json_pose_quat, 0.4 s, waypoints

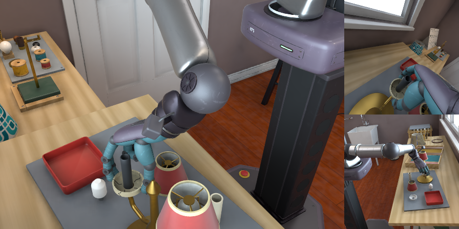R 589 154 135, 22 14 -96, 52 -86 0, 56, tips 15 9 125, 24 80 126, 7 80 126, -10 40 66, -22 39 59. Base. Camera 732 566 608, -40 -69 -60, -87 50 0
{"arm": {"position": [0.589, 0.154, 0.135], "rotation": [0.037, -0.955, -0.266, -0.127], "gripper": 0.056, "thumb": [0.015, 0.009, 0.125], "index": [0.024, 0.080, 0.126], "middle": [0.007, 0.080, 0.126], "ring": [-0.010, 0.040, 0.066], "little": [-0.022, 0.039, 0.059]}, "base": [0.000, 0.000, 0.000]}

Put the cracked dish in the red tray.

{"arm": {"position": [0.588, 0.154, 0.170], "gripper": 0.039, "thumb": [0.015, 0.017, 0.124], "index": [0.024, 0.076, 0.125], "middle": [0.006, 0.075, 0.124], "ring": [-0.010, 0.040, 0.062], "little": [-0.020, 0.039, 0.055]}}
